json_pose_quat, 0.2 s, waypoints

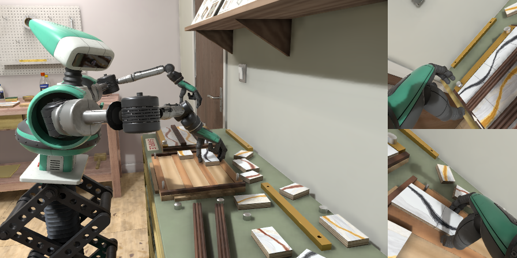R 544 -103 55, 0 1 -100, 100 0 0, 58, tips 15 10 124, 24 83 126, 6 83 125, -10 43 56, -22 41 51. L 571 407 170, 0 0 -100, -95 30 0, 64, tips 15 -7 124, 24 -87 126, 6 -86 125, -10 -40 66, -21 -39 60. Base. Camera 257 -1189 463, 20 95 -25, 98 -21 -2
{"right": {"position": [0.544, -0.103, 0.055], "rotation": [0.003, -0.708, -0.706, -0.005], "gripper": 0.058, "thumb": [0.015, 0.010, 0.124], "index": [0.024, 0.083, 0.126], "middle": [0.006, 0.083, 0.125], "ring": [-0.010, 0.043, 0.056], "little": [-0.022, 0.041, 0.051]}, "left": {"position": [0.571, 0.407, 0.170], "rotation": [0.003, 0.591, -0.806, 0.001], "gripper": 0.064, "thumb": [0.015, -0.007, 0.124], "index": [0.024, -0.087, 0.126], "middle": [0.006, -0.086, 0.125], "ring": [-0.010, -0.040, 0.066], "little": [-0.021, -0.039, 0.060]}, "base": [0.000, 0.000, 0.000]}

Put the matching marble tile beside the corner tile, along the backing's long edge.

{"right": {"position": [0.545, -0.104, 0.056], "gripper": 0.063, "thumb": [0.015, 0.008, 0.124], "index": [0.024, 0.085, 0.126], "middle": [0.006, 0.085, 0.125], "ring": [-0.010, 0.041, 0.058], "little": [-0.021, 0.040, 0.053]}, "left": {"index": [0.024, -0.086, 0.126], "little": [-0.021, -0.039, 0.059]}}
